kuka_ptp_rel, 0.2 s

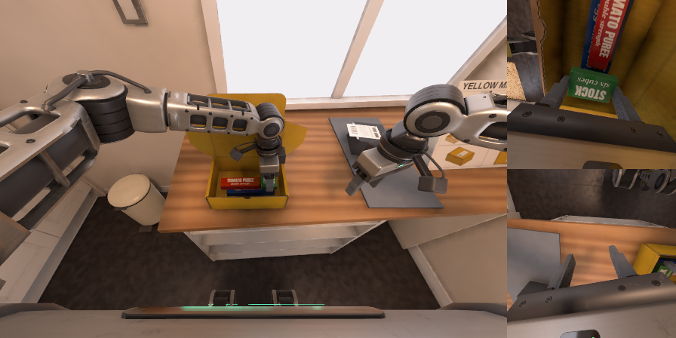R joints 93 71 -101 127 86 -83 36, 340 -271 954, -1 0 -100, -34 94 0, 61. L joints 84 6 -105 83 88 -70 -12, 423 -49 876, -1 -9 -100, 100 1 -1, 73. Torso joints 443. Base. Head 0 52. Camera 115 0 1309, 62 0 -79, 0 -100 0

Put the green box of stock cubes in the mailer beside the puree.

L: PTP_REL {A1 -2.28, A2 -0.86, A3 -1.68, A4 -2.23, A5 -1.38, A6 2.21, A7 -0.70}
L: GRIP(71.5)
